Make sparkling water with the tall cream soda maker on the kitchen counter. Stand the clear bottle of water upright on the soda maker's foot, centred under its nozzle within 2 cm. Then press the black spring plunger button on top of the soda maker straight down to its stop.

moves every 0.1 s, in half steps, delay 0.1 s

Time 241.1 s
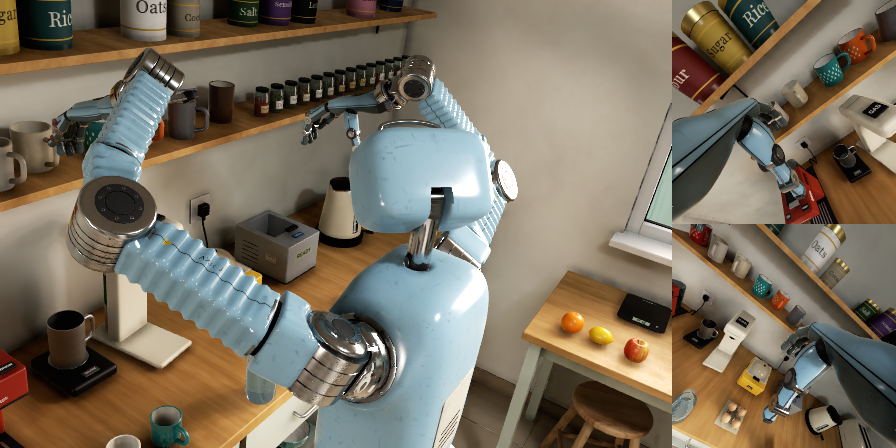C526 R513614576500600500416500554108t516523626i525655627m507655627r489656622l472656603e598621564 L409612516500600500584500446108t516477626i525345627m507345627r489344622l472344603e445596425

hold
R500504500 L500504500e495516504
R500518500e498520501 L500518500e490544511
R499534498e496538502 L500536500e486570517
R499546498e495550504 L500548500e486582517
R500552500e494558505 L499554498e486582517
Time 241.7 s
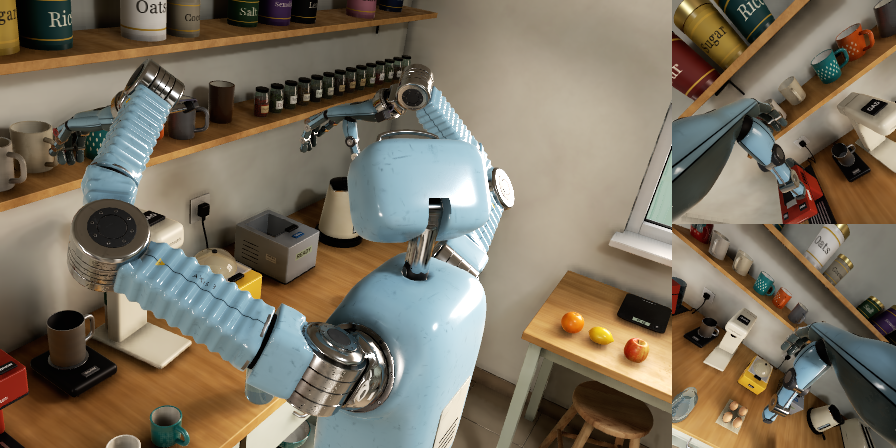C526 R513619576500600500416500554108t516523626i525655627m507655627r489656622l472656603e598626565 L409616516500600500584500446108t516477626i525345627m507345627r489344622l472344603e443604427

R500548500e495552504 L500548500e490572516
R502538499e498540501 L500538500e494560516
R502536499e498536501 L502536499e497558517
R501532497e497534499 L501534497e496562520
R499520498e499522498 L500520500e499552522
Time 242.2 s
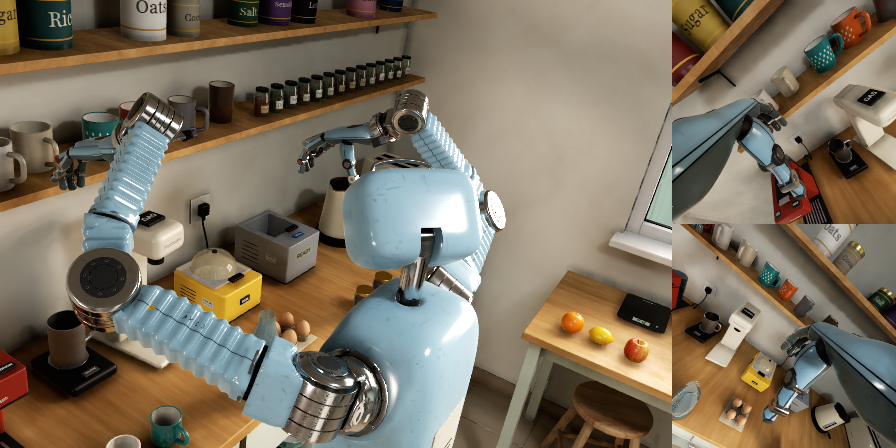C526 R513632577500600500416500554108t516523626i525655627m507655627r489656622l472656603e597639565 L409630516500600500584500446108t516477626i525345627m507345627r489344622l472344603e441624431

Le500530520
hold
hold
L501502497
hold
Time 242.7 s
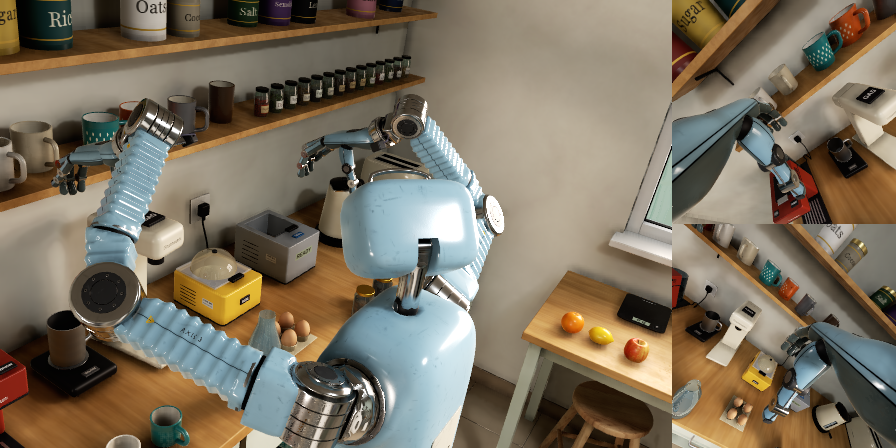C526 R513634576500600500416500554108t516523626i525655627m507655627r489656622l472656603e596642565 L409631516500600500584500446108t516477626i525345627m507345627r489344622l472344603e441631435

R498504501498500501500
R496514500496500502500
R489530501490502502500
R480550505483504506500
R474570505477504508500
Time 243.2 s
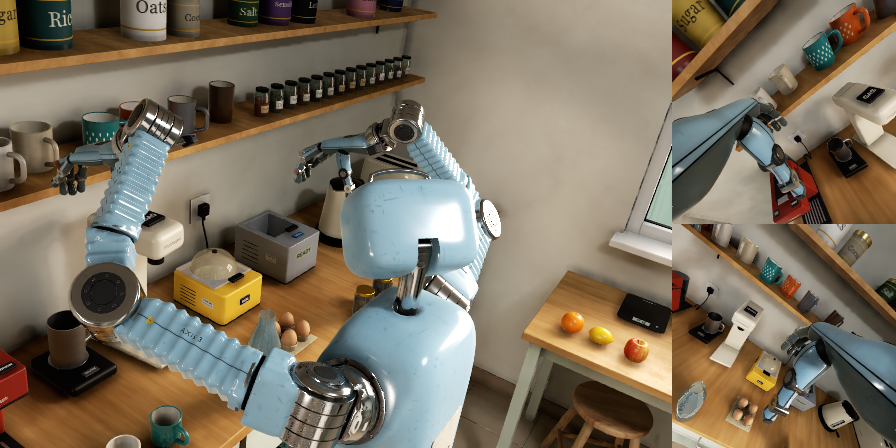C526 R511639577498600494416502555108t516523626i525655627m507655627r489656622l472656603e596645566 L409631516500600500584500446108t516477626i525345627m507345627r489344622l472344603e441631435

R472590506474506510500
R474600505472508515500
R480604505471510518500
R486606502473510519500
R491608500474508521500
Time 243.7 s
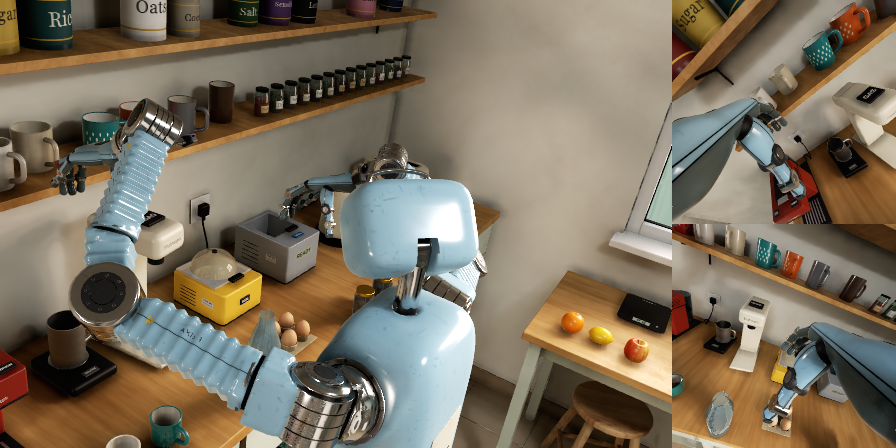C526 R503665577483594469420505560108t516523626i525655627m507655627r489656622l472656603e594671566 L409632516500600500584500446108t516477626i525345627m507345627r489344622l472344603e441631435

R499608498475508522500
R505610496476510524500
R509610491477512526500
R510610489479510525500
R512610488478510523500
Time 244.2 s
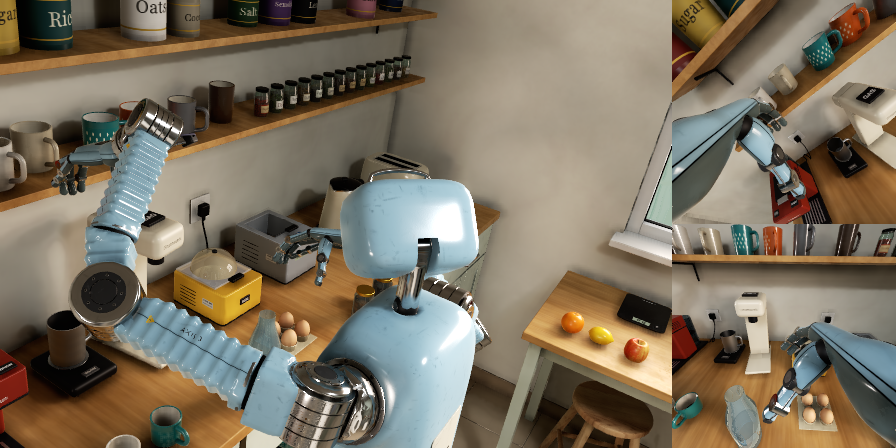C526 R503695575459577452425501566108t516523626i525655627m507655627r489656622l472656603e600704546 L409632516500600500584500446108t516477626i525345627m507345627r489344622l472344603e441631435

R514610487476510524500
R512610483477510526500
R511610482478512523500e488554389
R511604482479512521500
R508590483482508519500
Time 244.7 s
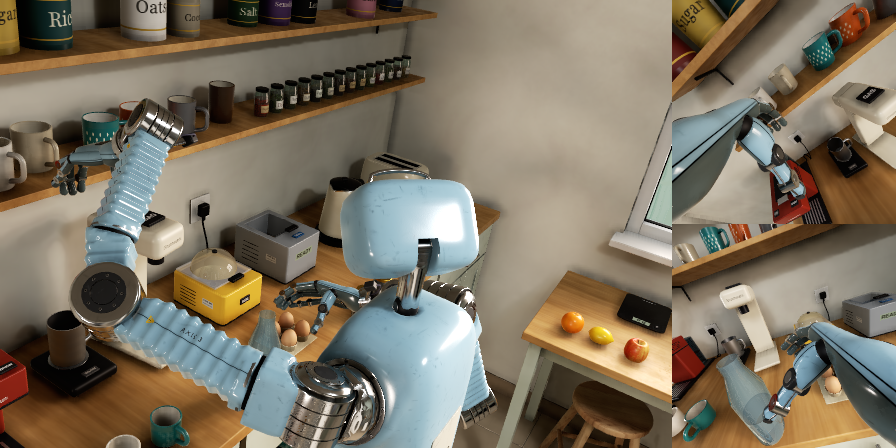C526 R505724571438553443432499573108t516523626i525655627m507655627r489656622l472656603e601724514 L409632516500600500584500446108t516477626i525345627m507345627r489344622l472344603e441631435

R505568487484506514500
R503546492488506508500
R502526495495504504500
R501508497498500501500
R500500500
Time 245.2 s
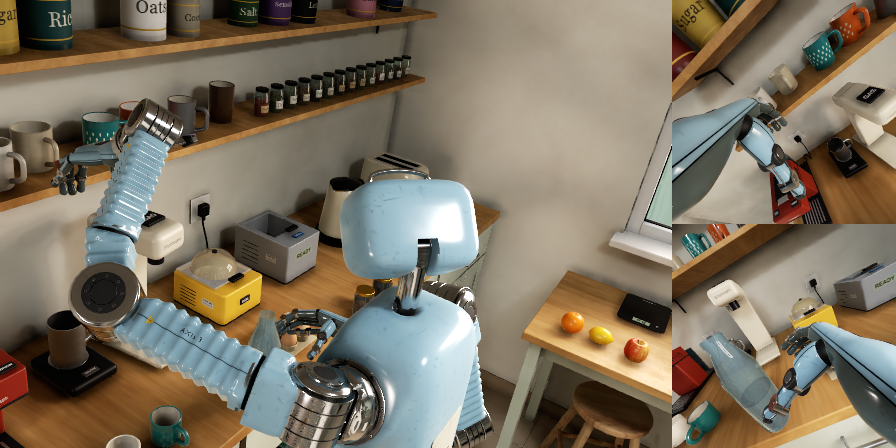C526 R506738568430540441436499577108t516523626i525655627m507655627r489656622l472656603e597729501 L409632516500600500584500446108t516477626i525345627m507345627r489344622l472344603e441631435

hold
hold
R496498495t500505500i500495500m500495500r500495500l500497502
R488498488
R477500480t500505500i500495500m500495500r500495500l500497502
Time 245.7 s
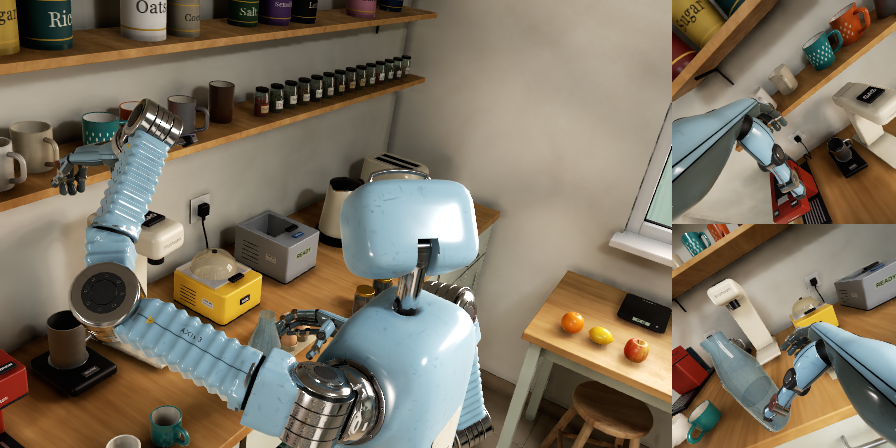C526 R505737568430540441435500576108t516526627i525652627m506652627r489653622l472654605e597729501 L409632516500600500584500446108t516477626i525345627m507345627r489344622l472344603e441631435

R467502471i500498500m500499500e499502487
R458504462t500507501i500495501m500497500e503500488
R454506457t500502500i500498500m500499500r500499500e495502485
R456504463t500506500i500496501m500496500e497502488
R463502468t500498501i500496499m500495500r500495500l500496501e504500498
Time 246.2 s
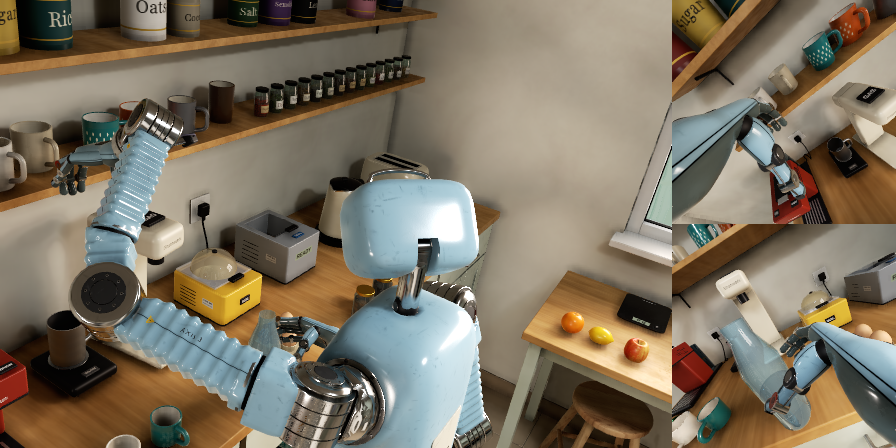C526 R494738558430540441435500576099t516532627i525646628m506648627r489649622l472652606e596729498 L409632516500600500584500446108t516477626i525345627m507345627r489344622l472344603e441631435

R477504478t500501502m500495500r500495500l500494500e504500498
R485502487t500502499i500496499m500495500r500495500e497500495
R492500493t500504499i500495500m500495500r500495500l500496499e496500495
Ri500494500m500495500r500495500l500495500e499502498
Rt500502498i500494500m500495500r500495500l500495500
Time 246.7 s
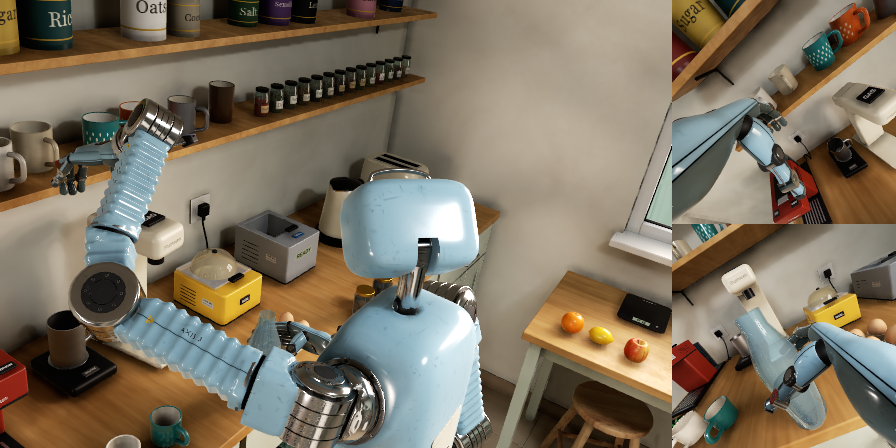C526 R489739554430540441435500576090t516533629i525639627m506640627r489642622l472644606e596729497 L409632516500600500584500446108t516477626i525345627m507345627r489344622l472344603e441631435

Rt500504499i500495500m500495500r500495500l500495500
Ri500500501m500500501r500495500l500495500
Ri500497500m500499500r500493500l500494500
Rt500509502i500491501m500495500
Rt500516502i499485501m500492500
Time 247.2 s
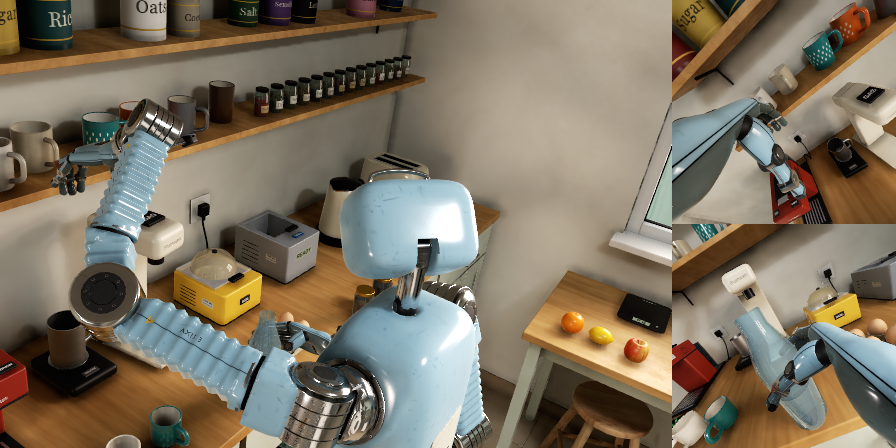C526 R489739554430540441435500576083t516537627i525635627m506637627r489634622l472634606e596730497 L409632516500600500584500446108t516477626i525345627m507345627r489344622l472344603e441631435

Rt500518502i499485501m500492500r500496501
hold
Rm500492500
hold
hold
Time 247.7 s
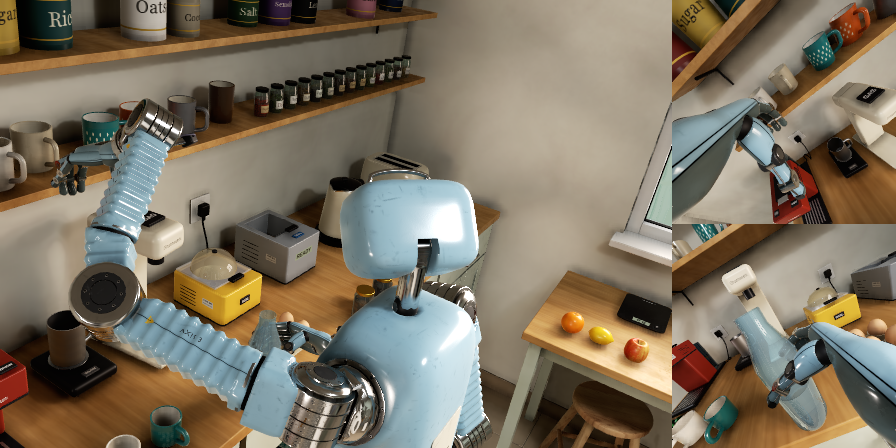C526 R489739554430540441435500576077t516541629i525633628m506636627r489633623l472633606e596730497 L409632516500600500584500446108t516477626i525345627m507345627r489344622l472344603e441631435

R500492500500502500500
R496484502
R485470507500504500500
R472462511500506500500e489500523
R452462520500508500500e475502536
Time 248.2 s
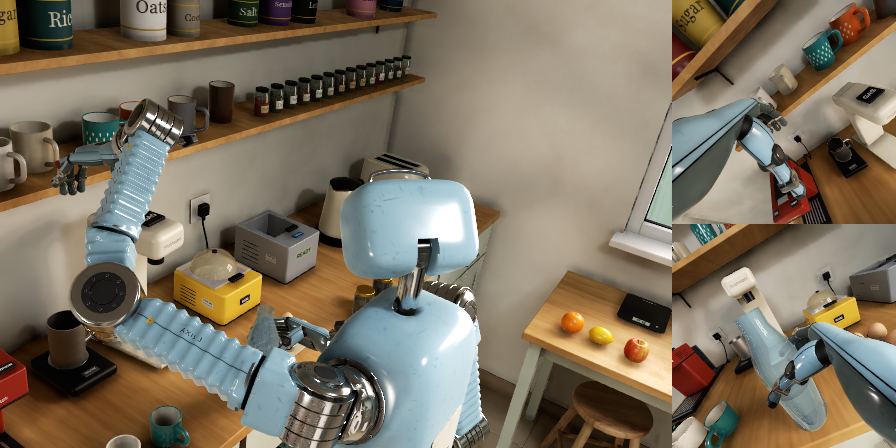C526 R487735555429540443438500578077t515542629i525633628m506636627r489633623l472633606e595730498 L409632516500600500584500446108t516477626i525345627m507345627r489344622l472344603e441631435

R435466526501508502500e446510536
R421474534501508502500e432512540
R413484536500510500500e428506544
R412490538500512500500e420502537
R412496538500512500500e423498538
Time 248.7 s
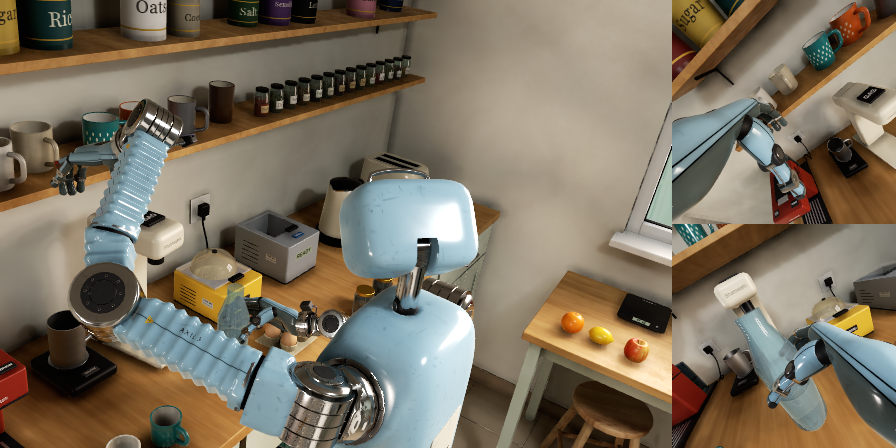C526 R466729564424540448444501583077t515542629i525633628m506636627r489633623l472633606e581732509 L409632516500600500584500446108t516477626i525345627m507345627r489344622l472344603e441631435

R417500536503512501500e426496532
R425502532502512499500e435492526
R437502527500514500500e445490519
R453502522500514500500e455494507
R470504512502510499500t502514500i499485500e469498499
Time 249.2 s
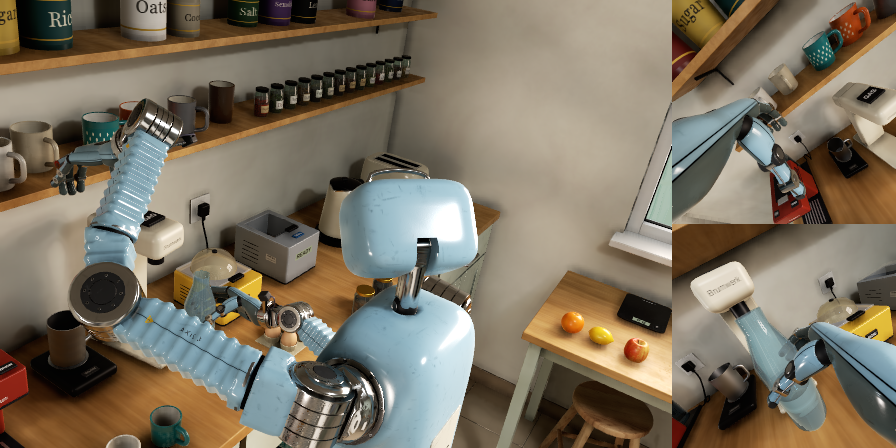C526 R446730574419540457453501588077t515542629i525633628m506636627r489633623l472633606e562730518 L409632516500600500584500446108t516477626i525345627m507345627r489344622l472344603e441631435

R483500506502508499500e481498498
R493498503e490498498
hold
hold
hold
